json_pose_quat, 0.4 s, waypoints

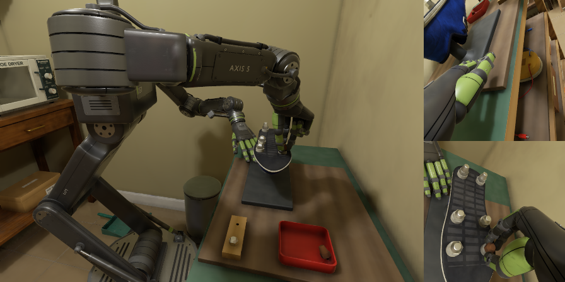R 513 -235 168, 0 0 -100, 63 78 0, 9, tips 15 35 123, 24 60 126, 6 57 124, -10 43 56, -22 42 51. L 431 38 -4, 5 -15 -99, -31 94 -16, 28, tips 56 -104 74, 26 -140 101, 5 -154 101, -18 -145 97, -40 -123 85. Base. Camera 364 -771 400, -5 92 -38, 100 5 -2
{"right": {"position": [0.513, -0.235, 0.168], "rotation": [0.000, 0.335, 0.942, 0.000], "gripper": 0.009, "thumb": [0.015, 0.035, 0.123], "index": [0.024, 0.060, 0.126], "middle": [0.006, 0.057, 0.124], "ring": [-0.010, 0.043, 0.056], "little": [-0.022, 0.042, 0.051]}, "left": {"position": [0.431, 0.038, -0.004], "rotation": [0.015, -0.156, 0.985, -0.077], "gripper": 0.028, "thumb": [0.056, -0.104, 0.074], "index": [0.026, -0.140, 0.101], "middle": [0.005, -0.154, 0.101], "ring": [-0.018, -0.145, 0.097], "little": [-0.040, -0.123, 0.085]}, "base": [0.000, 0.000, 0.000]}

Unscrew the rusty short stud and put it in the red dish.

{"right": {"position": [0.514, -0.234, 0.167], "rotation": [0.001, -0.029, 1.000, -0.002], "gripper": 0.000, "thumb": [0.017, 0.044, 0.121], "index": [0.022, 0.049, 0.123], "middle": [0.006, 0.056, 0.124], "ring": [-0.011, 0.042, 0.056], "little": [-0.021, 0.041, 0.051]}, "left": {"position": [0.428, 0.042, -0.016], "rotation": [0.001, -0.156, 0.987, -0.042], "gripper": 0.013, "index": [0.026, -0.143, 0.097], "middle": [0.005, -0.129, 0.122]}}
